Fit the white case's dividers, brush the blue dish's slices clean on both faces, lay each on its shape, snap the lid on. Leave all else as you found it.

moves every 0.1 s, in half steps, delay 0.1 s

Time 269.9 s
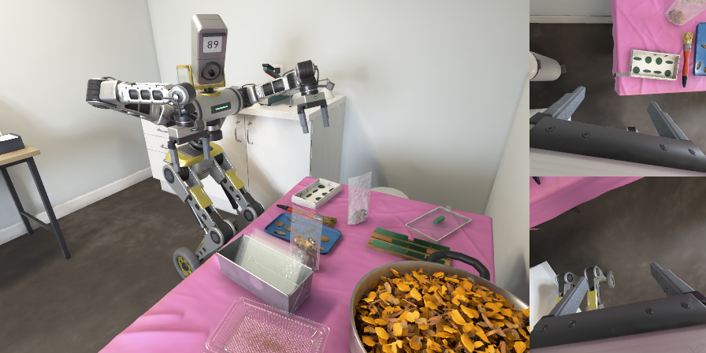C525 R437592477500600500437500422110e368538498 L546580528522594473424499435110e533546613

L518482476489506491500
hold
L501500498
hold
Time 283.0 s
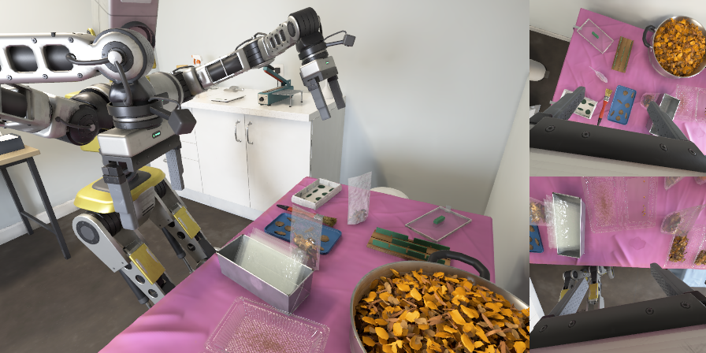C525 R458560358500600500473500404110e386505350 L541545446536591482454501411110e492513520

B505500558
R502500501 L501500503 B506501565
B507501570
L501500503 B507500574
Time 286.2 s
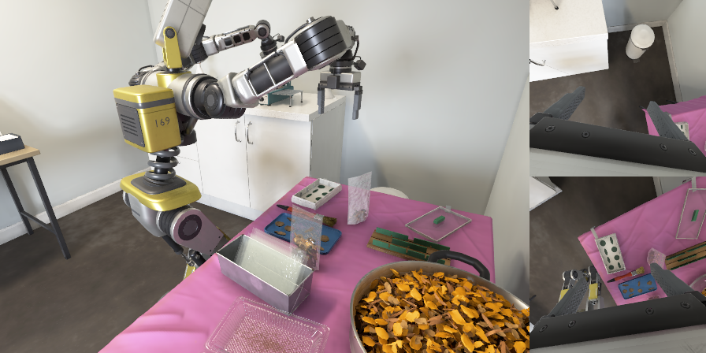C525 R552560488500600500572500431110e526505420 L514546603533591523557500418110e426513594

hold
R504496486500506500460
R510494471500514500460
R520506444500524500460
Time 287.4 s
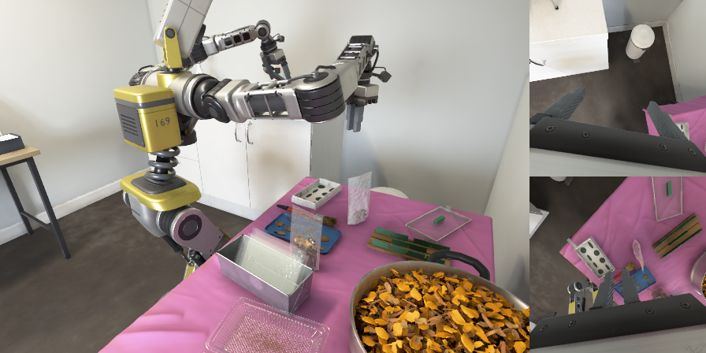C525 R560566466500600500547500412016e523528406 L514546603533591523557500418110e426513594

R521536435499528502500
R529548416500536500500
R530552410501538498500
R530554414500538500500
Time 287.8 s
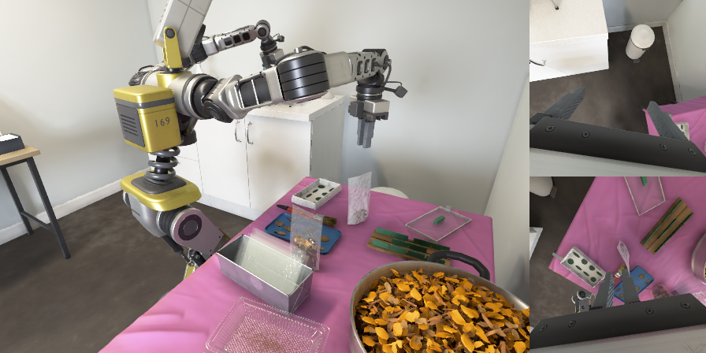C525 R566576449500600500524500403016e513517400 L514546603533591523557500418110e426513594

R530556417500538500500
R530560417498538499500
R528562418498538499500
R527562422500538500500
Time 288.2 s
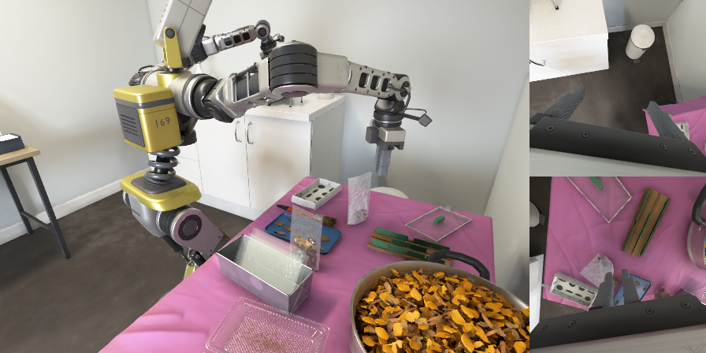C525 R572589431500600500495500400016e510516399 L514546603533591523557500418110e426513594

R529564423500536500500
R528570425498536499500
R524574430498538499500
R522576438500538500500
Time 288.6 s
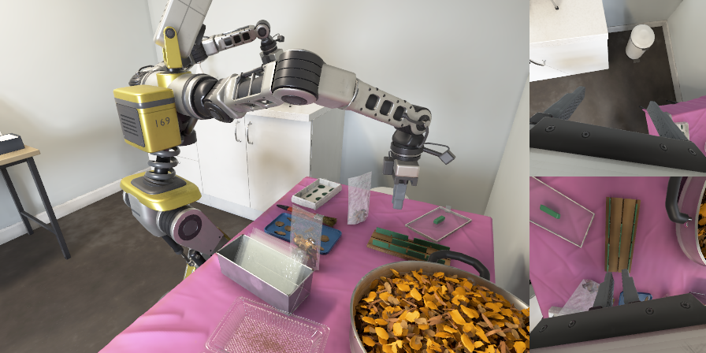C525 R578604414500600500467500406016e514520399 L514546603533591523557500418110e426513594

R518580447500536500500
R512572463498528499500
R508554481498518499500
R502530494500510500500
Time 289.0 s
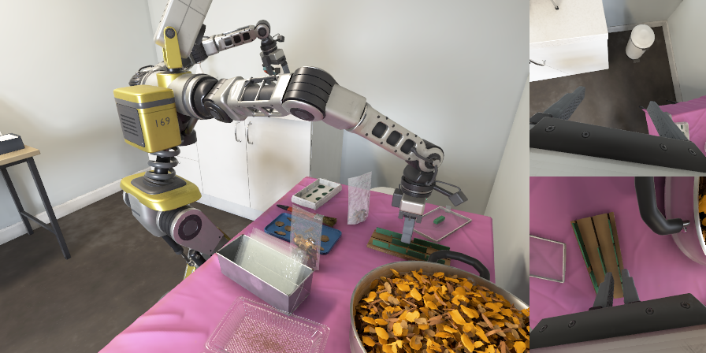C525 R581620406500600500447500415016e519528402 L514546603533591523557500418110e426513594

R500512500
hold
hold
hold
R503510499
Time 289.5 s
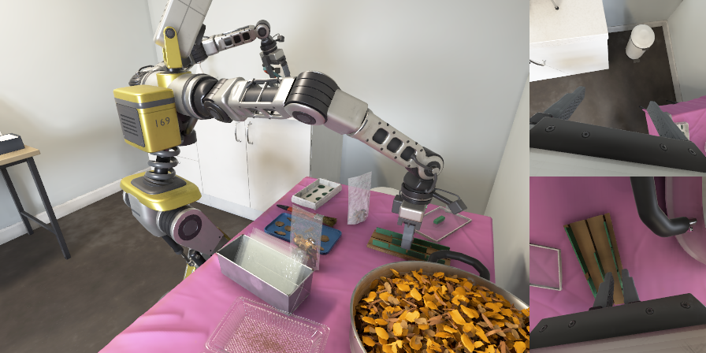C525 R581621406500600500446500416016e520529402 L514546603533591523557500418110e426513594

R505520496
R504526498
R501524498
R500514500
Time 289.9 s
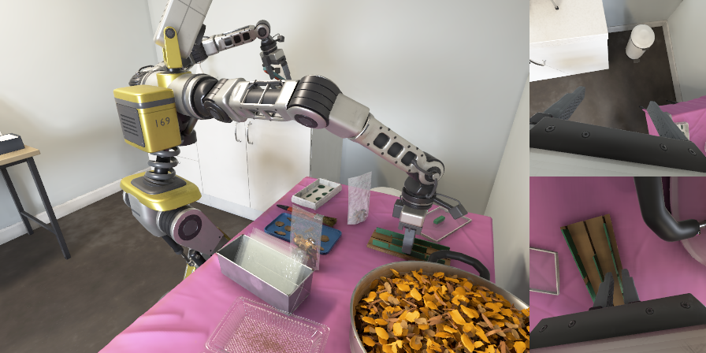C525 R582625405500600500446500416016e521532403 L514546603533591523557500418110e426513594

hold
R500500500
R500500500500500500484
hold
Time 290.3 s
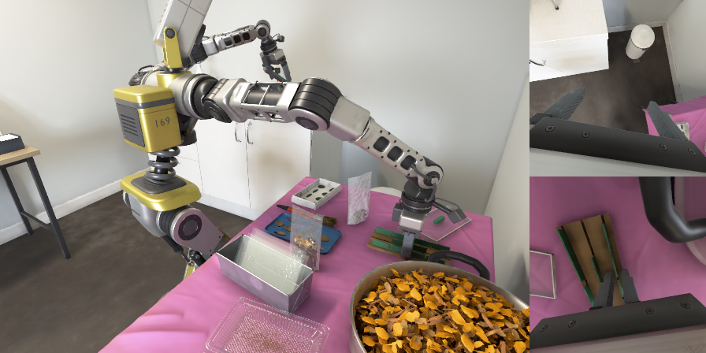C525 R582627405500600500446500416015e522532403 L514546603533591523557500418110e426513594

hold
hold
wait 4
R500484500
R500466500500498500500
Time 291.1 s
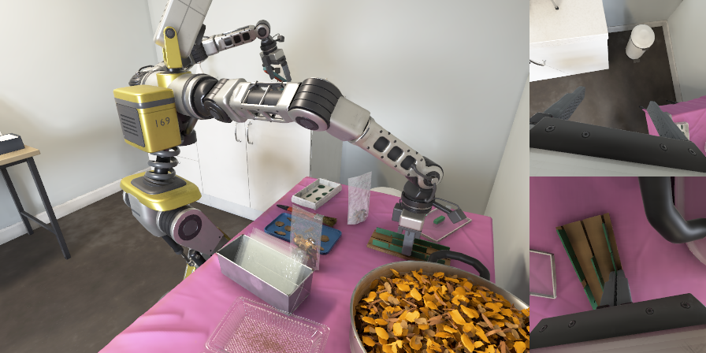C525 R582626405500600500446500416002e521531403 L514546603533591523557500418110e426513594

R499446502502494501500
R498430506503486502500
R493414514505478503500
R486406525508470505500
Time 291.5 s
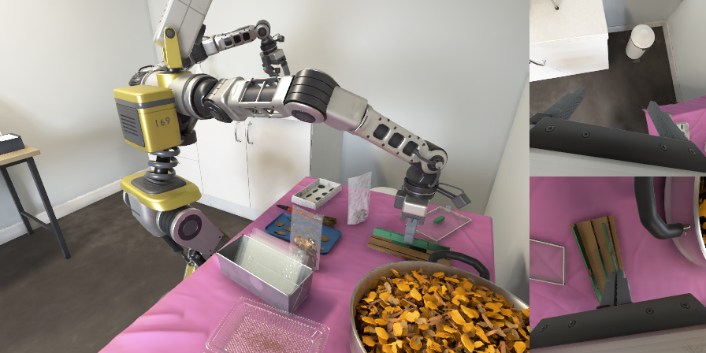C525 R582613406499600501453501412002e517525401 L514546603533591523557501418110e426513594

R479406539510466507500
R473412552510466507500
R467422565510468507500
R462432573511468505500
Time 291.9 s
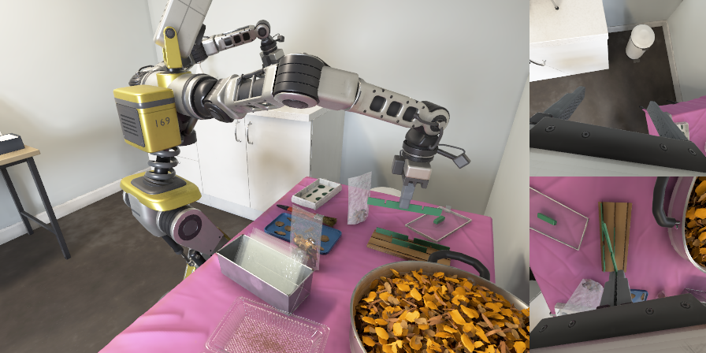C525 R577593416494600507476506403002e511518398 L514546603533591523557501418110e426513594

R459444581511468505500
R457456587511468505500
R454470592512468503500
R452480595513468502500
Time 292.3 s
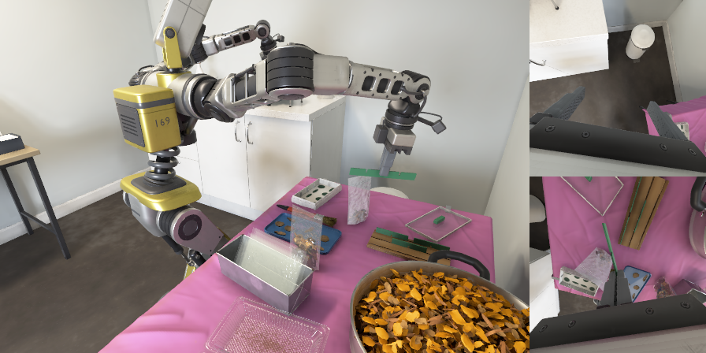C525 R567581434488598513500513401002e509516397 L514546603533591523557501418110e426513594

R451490597513468502500
R451500597515468503500
R452512595515468503500
R453522594513468502500
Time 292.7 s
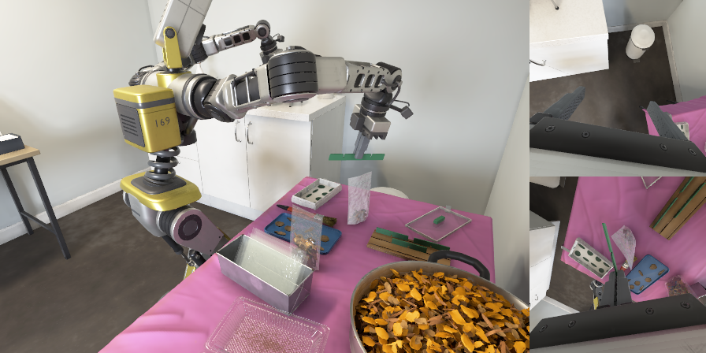C525 R556580455483597519524523406002e512520398 L514546603533591523557501418110e426513594

R455536590514468500500
R457546587517470499500
R461560577517470499500
R465572568516468498500
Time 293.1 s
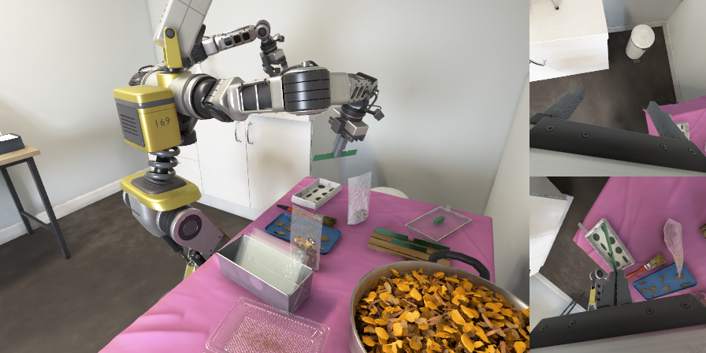C525 R547588475478594525546533418002e520528402 L514546603533591523557501418110e426513594

R471584555516470498500
R479590543516472498500
R487588527517474497500
R493580514514476497500
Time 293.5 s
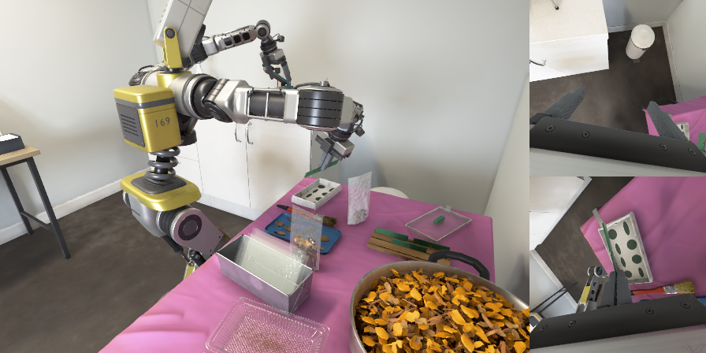C525 R541607487472591531563541435002e526538408 L514546603533591523557500418110e426513594

R497560505508486498500
R499538502504494498500
R500518500
hold
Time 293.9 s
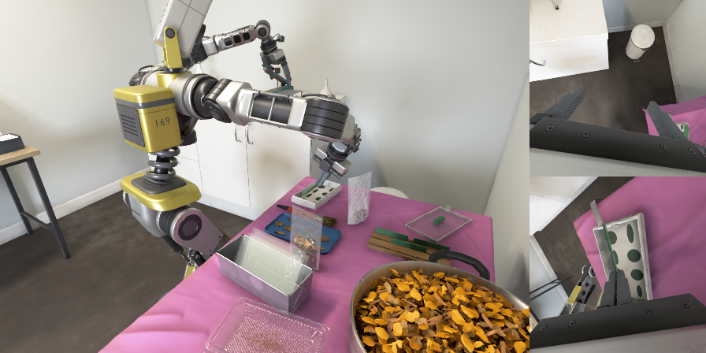C525 R540619488470590533570544444002e528542410 L514546603533591523557500418110e426513594

hold
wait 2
R500504500
R501508498
R501510498
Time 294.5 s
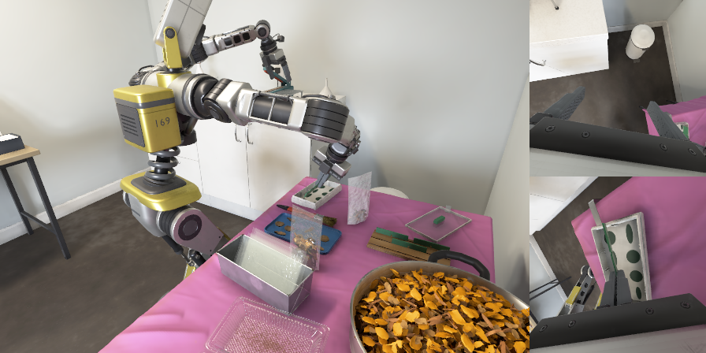C525 R540620488471590533570544444002e528542410 L514546603533591523557500418110e426513594

R500508500
R498504499499500502500
R498502496
R498504496496500502500
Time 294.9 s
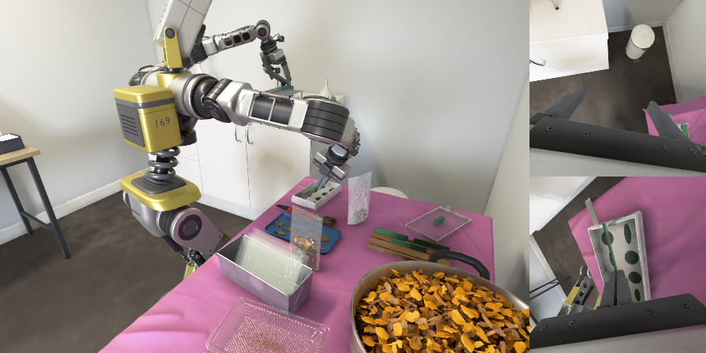C525 R540621487470590533570544443002e528542410 L514546603533591523557500418110e426513594

R498504499495500504500
R500506500495500504500
R500508500495500504500
R500508500
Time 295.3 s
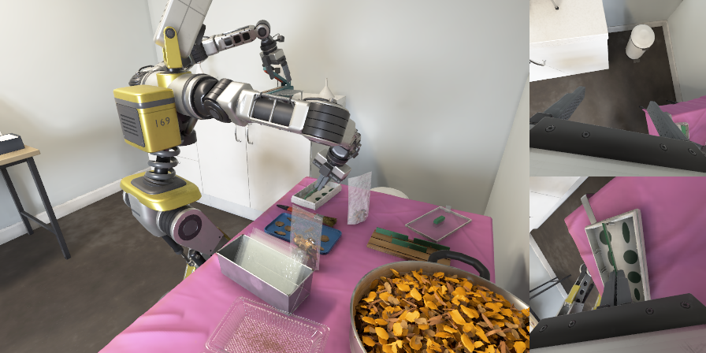C525 R540622487468590530569544442002e529545411 L514546603533591523557500418110e426513594

R500512500
R501510498
R502508497
R505508496
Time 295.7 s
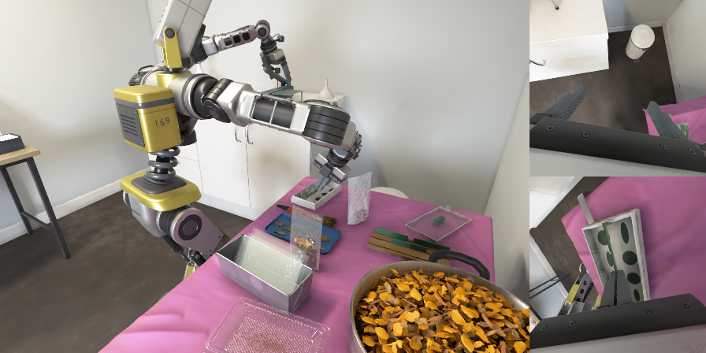C525 R540623487466590529568544442002e529545412 L514546603533591523557500418110e426513594

R505506496
R502506497496500495500
R502506497492500490500
R499506497485498483500
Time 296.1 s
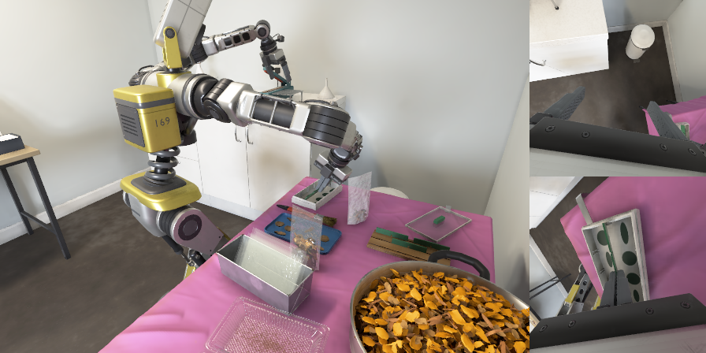C525 R540623487468591527569542441002e529545412 L514546603533591523557500418110e426513594

R498506499478498476500
R496506502477500473500
R496504502477500473500
R496504502477500473500
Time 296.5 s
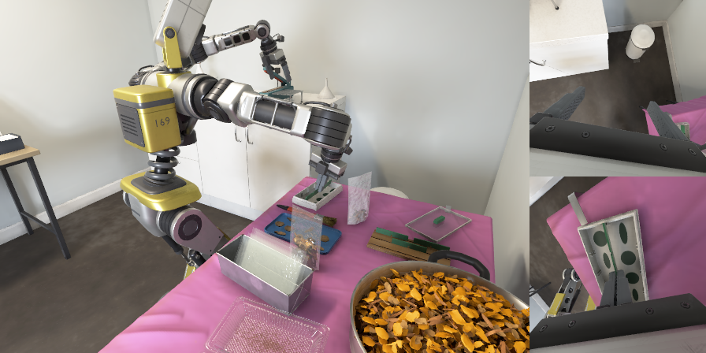C525 R540624487485598513575520436002e530548414 L514546603533591523557500418110e426513594

R496504502478500476500
R497504501487500484500
R500506500
hold
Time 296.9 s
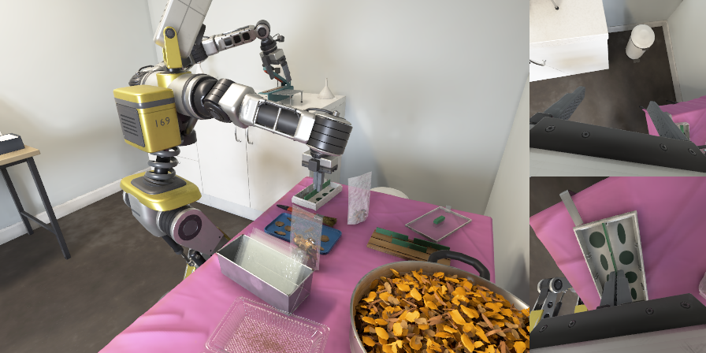C525 R539624487500600500576500435002e532552417 L514546603533591523557500418110e426513594

hold
hold
R498512499
R498518499
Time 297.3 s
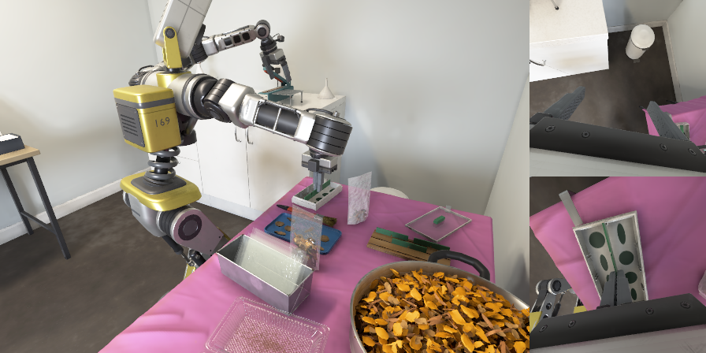C525 R539625487501600501576500435002e532552417 L514545603533591523557500418110e426513594

R500522500
R500520500
R500514500
hold
